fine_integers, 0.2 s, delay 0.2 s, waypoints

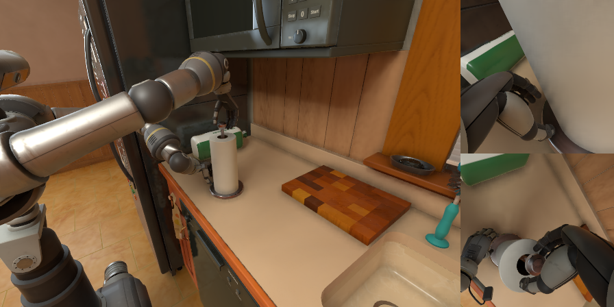R 670 -48 1192, -45 -16 -88, 86 19 -48, 46, tips 13 10 105, 18 69 105, 3 68 106, -11 69 102, -24 70 92. L 642 9 940, 37 -13 -92, -72 -67 -19, 46, tips 12 -10 104, 18 -68 106, 3 -69 105, -10 -69 102, -23 -71 91. Camera 294 -716 1440, 47 77 -43, 84 -54 -6
67015,-4777,119173,-17451,-22048,6053,4569,1262,1036,10453,1759,6883,10549,290,6846,10554,-1090,6909,10196,-2354,7045,9218,64186,866,93989,-27790,12590,-6178,4582,1242,-1011,10430,1765,-6848,10565,343,-6858,10548,-1043,-6865,10216,-2262,-7054,9141

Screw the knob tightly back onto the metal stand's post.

67132,-4866,119164,-17471,-22017,6059,2461,1268,1984,10459,1758,6021,10555,339,5953,10568,-1089,5770,10201,-2354,6032,9123,64152,951,93553,-27755,12587,-6126,4794,872,-713,10449,1761,-6849,10566,346,-6812,10501,-1048,-6930,10214,-2315,-7190,9203
